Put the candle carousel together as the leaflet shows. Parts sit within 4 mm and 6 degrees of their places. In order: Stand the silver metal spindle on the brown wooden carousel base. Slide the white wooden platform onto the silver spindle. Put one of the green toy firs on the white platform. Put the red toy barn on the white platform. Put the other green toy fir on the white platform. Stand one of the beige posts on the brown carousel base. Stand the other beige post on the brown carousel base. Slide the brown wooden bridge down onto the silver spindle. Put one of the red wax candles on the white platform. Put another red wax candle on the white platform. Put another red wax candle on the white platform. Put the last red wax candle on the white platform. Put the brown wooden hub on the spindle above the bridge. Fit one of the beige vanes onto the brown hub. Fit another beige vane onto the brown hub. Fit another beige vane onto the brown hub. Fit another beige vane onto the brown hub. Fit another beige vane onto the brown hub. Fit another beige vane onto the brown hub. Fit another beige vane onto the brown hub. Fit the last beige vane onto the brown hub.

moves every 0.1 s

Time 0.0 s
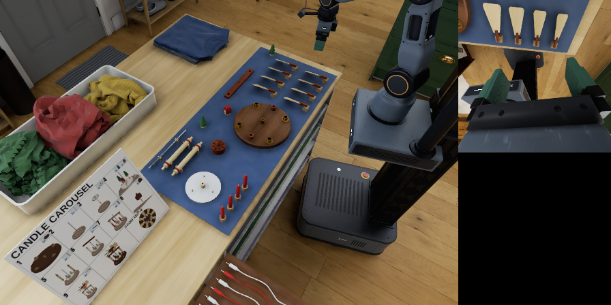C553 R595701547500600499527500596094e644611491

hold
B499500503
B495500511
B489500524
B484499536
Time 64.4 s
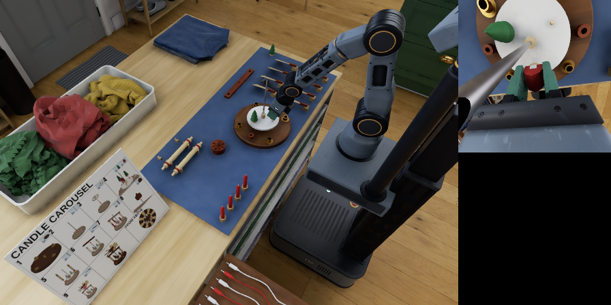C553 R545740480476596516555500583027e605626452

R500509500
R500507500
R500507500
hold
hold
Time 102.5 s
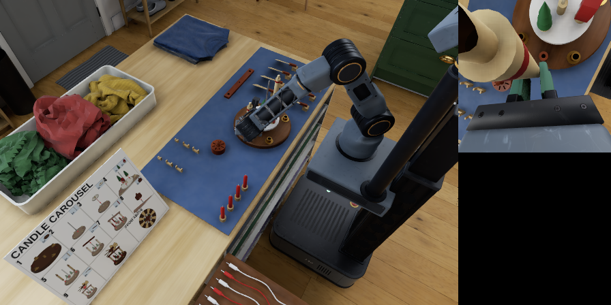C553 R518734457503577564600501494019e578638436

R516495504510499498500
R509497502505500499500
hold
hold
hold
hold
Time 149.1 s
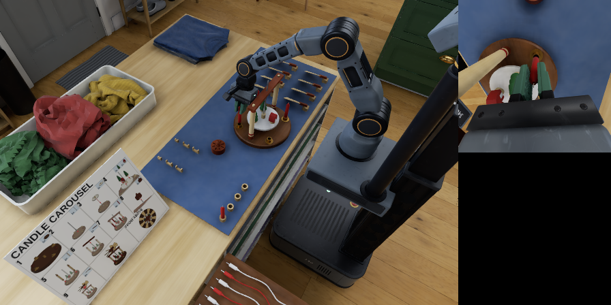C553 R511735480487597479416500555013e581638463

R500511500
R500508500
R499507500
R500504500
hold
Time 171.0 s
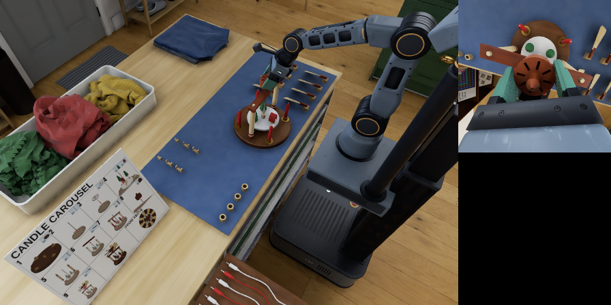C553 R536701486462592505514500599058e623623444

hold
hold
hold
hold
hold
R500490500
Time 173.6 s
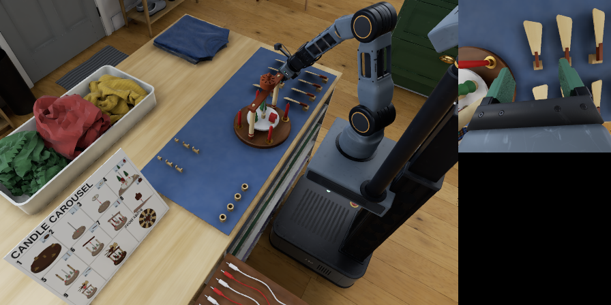C553 R554738533455585528553499585073e606630472

R502523499498503498500
R501511499499502499500
hold
hold
hold
R500500500500500500460
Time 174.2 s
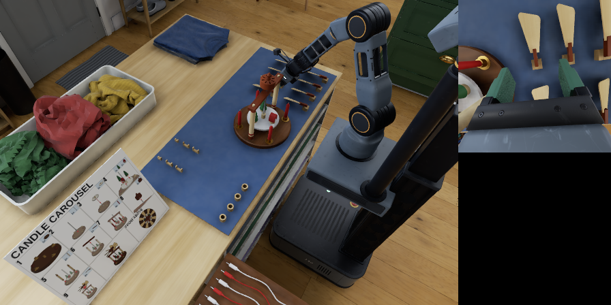C553 R554743533457586528554499584073e603632476

R500500500500500500460
R500500500500500500460
hold
hold
R500500500500500500460
R500500500500500500463
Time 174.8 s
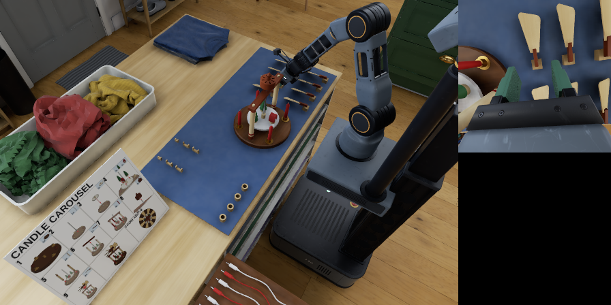C553 R554743533457586528554499584048e603632476

hold
hold
hold
hold
hold
R500501501
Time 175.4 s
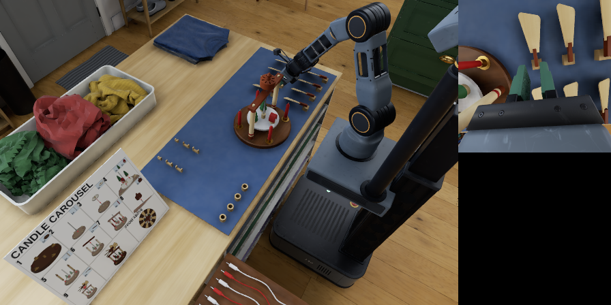C553 R554743533457586528554499584020e603632476

R497506502
R493512504
R491517506
R491519507
R491518506
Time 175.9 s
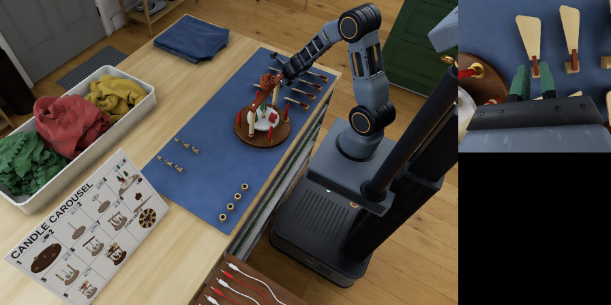C553 R551750535457586528554499584020e599637481

R491516505
R492514504
R494511504
hold
R500501501
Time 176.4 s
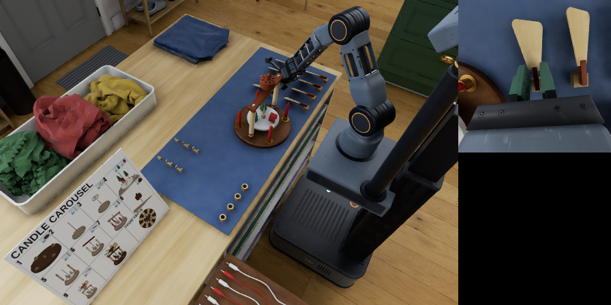C553 R547757538457586528554499584020e594642486

hold
hold
R500500500500500500480
hold
hold
hold
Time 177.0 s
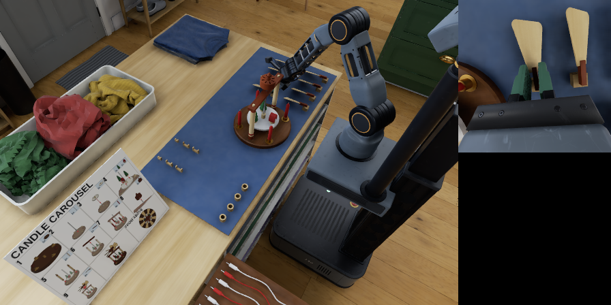C553 R547756538457586528554499584011e594642486

hold
hold
hold
hold
R500495500
R500490500
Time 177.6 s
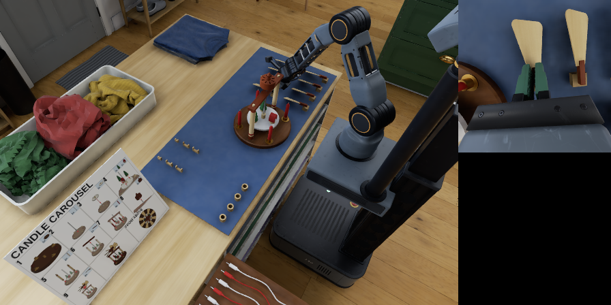C553 R547755538457586528554499584007e595641486

R500488500
R500488500
R500488500
R500487500
R499485500
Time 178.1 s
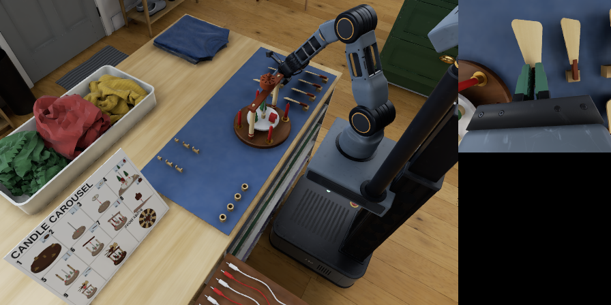C553 R547749538457586528554499584007e597638482

R499482499
R499478498500499501500
R498473497
R497466496501499501500
R496459495502498501500
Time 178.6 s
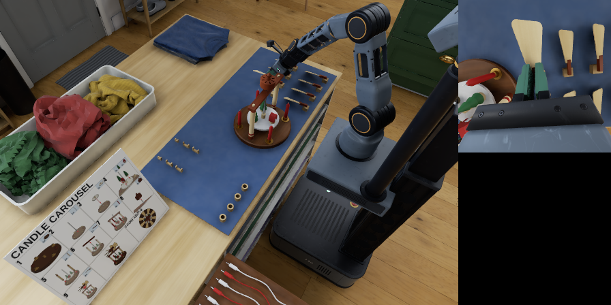C553 R546735537456585529553499585007e602632474

R495453494501497501500
R494451493501498501500
R493450490501498501500
R492452486500498500500
R490455480500497499500
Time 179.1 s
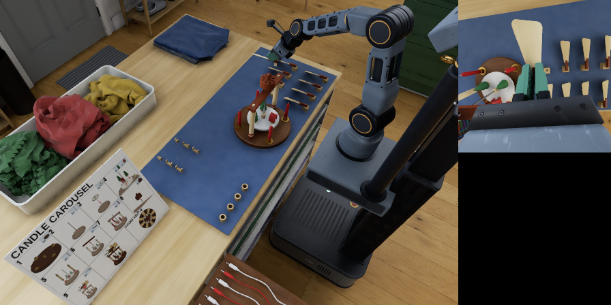C553 R543708531453584528550498587007e612625459

R487460474499498497500
R485469466498498496500
R482476460497498495500
R481484456496499494500
R481489454496501493500
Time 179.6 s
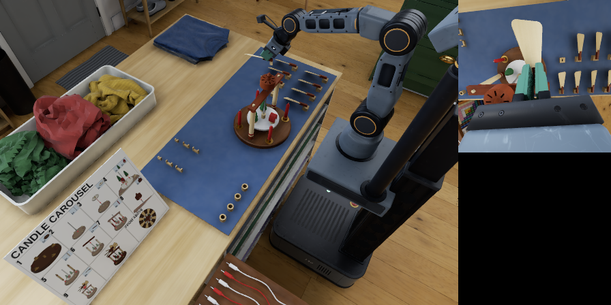C553 R534692512460588524546497588007e617623449

R481490454495503494500
R482489459495504496500
R486492470496505498500
R490494480498505500500
R495497491499503501500
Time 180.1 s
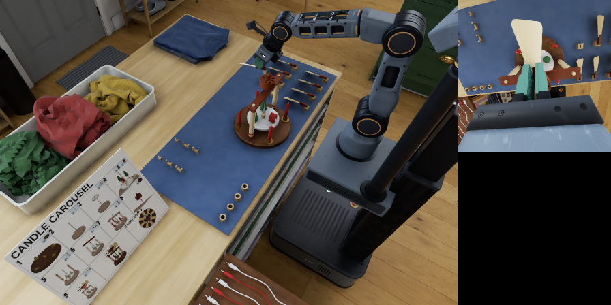C553 R526687493468592522554499584007e617623447

R498499497
hold
hold
R501504500
R501508500
R500509500500501500500
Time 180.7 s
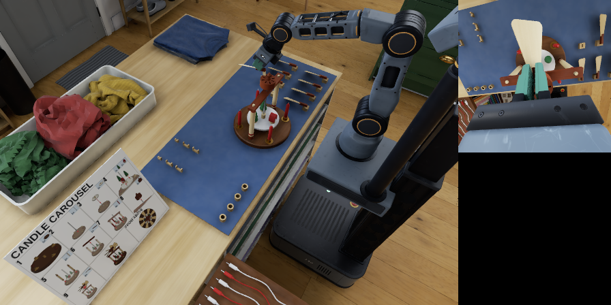C553 R526688492467592521554500584007e617623447

R500507500
R499503501
R498501502
R499501501503500504500
R501500499506500509500
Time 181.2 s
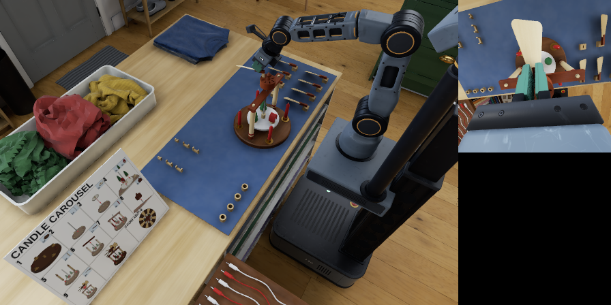C553 R525691493465591523555499584007e617623447

R504498497507500512500
R504499497507499511500
R502500498504499506500
R500500499501500502500
hold
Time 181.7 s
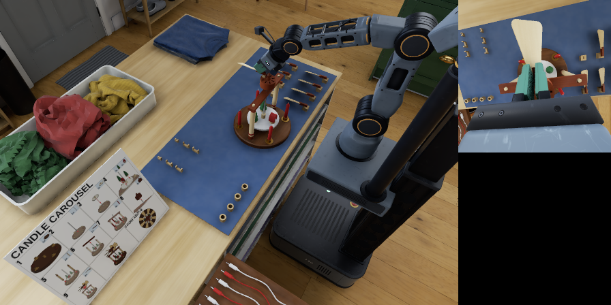C553 R527690492452582531554500584007e624623444

hold
hold
R501503501
R501507501
R500508500
R500507500
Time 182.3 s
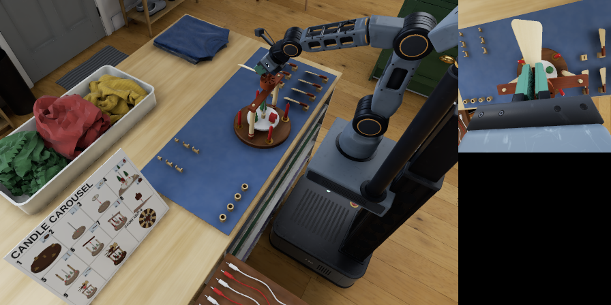C553 R527692492452582531555500584007e623623444

hold
hold
hold
R500500500500500500510
R500500500500500500506
hold
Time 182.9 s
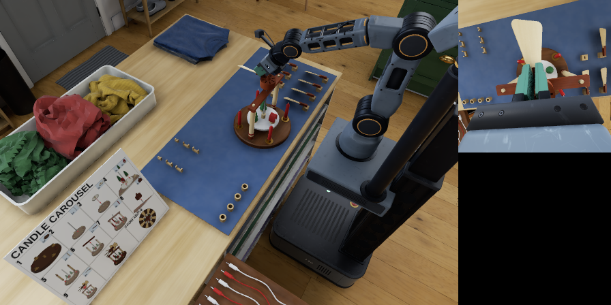C553 R527694492452582531555500584007e623623444

hold
hold
hold
hold
hold
R500490500
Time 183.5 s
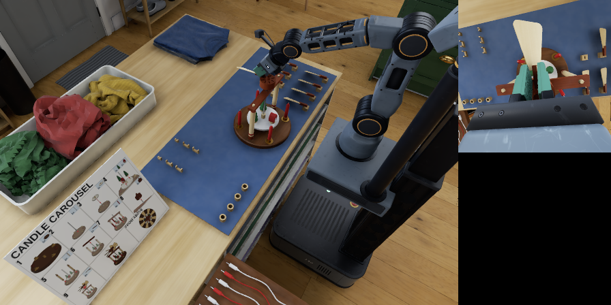C553 R527694492452582531554500584013e623623444

R501480501
R504478507
R508485515499499499500
R514503526
R519522535499498498500
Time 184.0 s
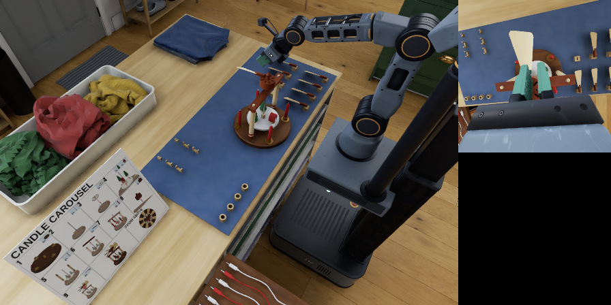C553 R529686496452583530554500584013e625623443

R520531537499498498500
R520533536499499499500
R522534535
R522534535500500499500
R522536535
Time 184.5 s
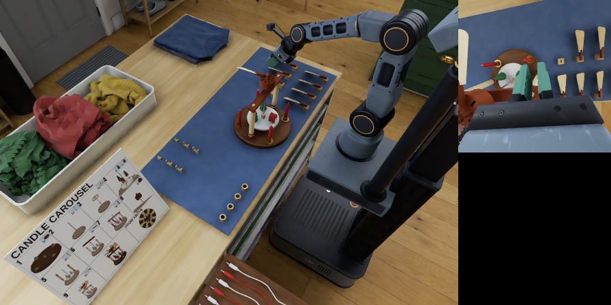C553 R542705518454585527552501586013e617624450

R521536533
R521536532500501499500
R522537531
R522538531501501499500
R522538530501501499500
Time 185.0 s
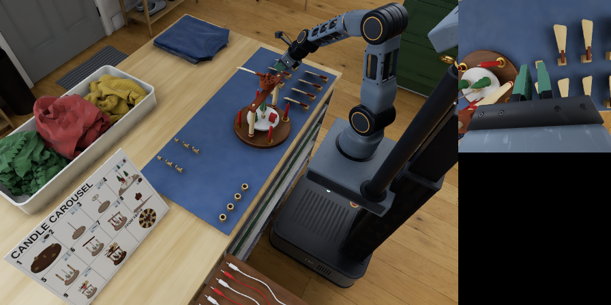C553 R553723534455585527552501585013e609628467

R522538528500501499500
R521536526500501499500
R516528521501501499500
R511519514
R505509507
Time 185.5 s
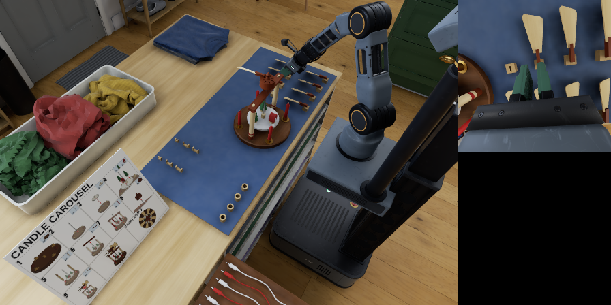C553 R564742548457586528554500584013e607635483

R502503502
hold
hold
hold
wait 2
R499500499
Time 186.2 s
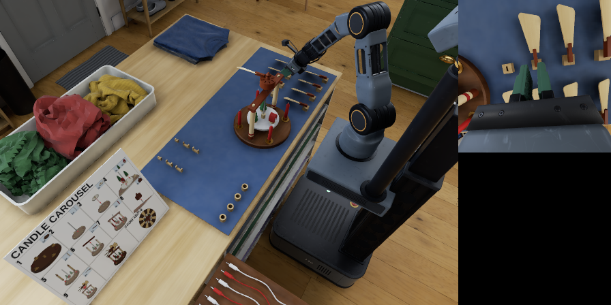C553 R564743549457586528554499584013e607636484

hold
hold
hold
R496507503500500500507
R493514505
R490519507
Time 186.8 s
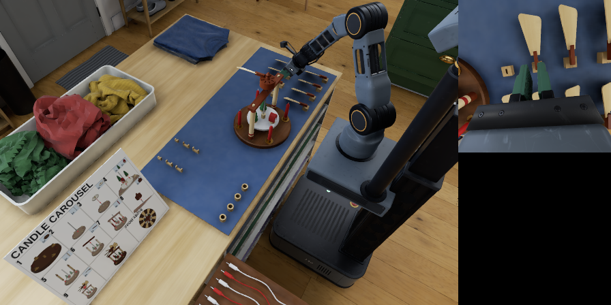C553 R563746550457586528554499584013e605638486

R490520507
R491518506
R492515505
R493512504
R495510503
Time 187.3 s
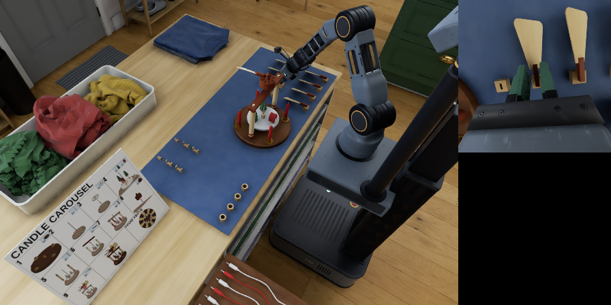C553 R558755553457586528554499584020e601644493

hold
R500501501
hold
R500500500
R500500500499500499480
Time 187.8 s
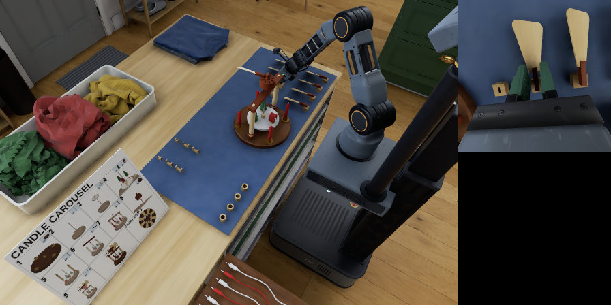C553 R557756553457586528554499584020e600645494

hold
R500500500500501500500
hold
hold
hold
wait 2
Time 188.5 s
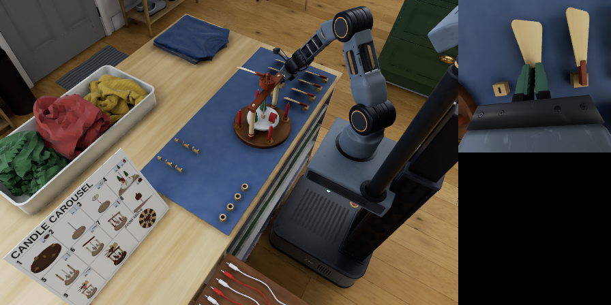C553 R557756553458586528555500584007e600645494

R500492500
R500484500
R499478499500499500500
R497476498500498500500
R492471492500495499500
